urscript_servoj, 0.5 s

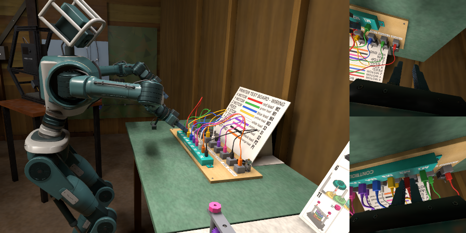R joints 88 28 -110 109 26 -72 101, 555 -86 67, 79 -1 -61, 1 100 0, 13. L joints 90 43 -83 124 49 -87 80, 500 130 197, 71 -1 -71, 1 100 -1, 26. Torso joints 336. Base. Camera 161 -1305 467, 26 93 -25, 97 -26 3
servoj([1.5420, 0.4974, -1.9284, 1.8978, 0.4495, -1.2644, 1.7703]) # right
rq_move(225) # right
servoj([1.5708, 0.7500, -1.4554, 2.1724, 0.8611, -1.5213, 1.3976]) # left
rq_move(195) # left
set_torso([0.336])
set_base([0.000, 0.000, 0.0000])

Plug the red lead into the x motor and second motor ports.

servoj([1.5102, 0.4870, -1.9332, 1.8584, 0.4384, -1.2379, 1.7708]) # right
rq_move(255) # right
servoj([1.5703, 0.7489, -1.4555, 2.1676, 0.8622, -1.5190, 1.3947]) # left
set_base([0.000, 0.000, 0.0001])
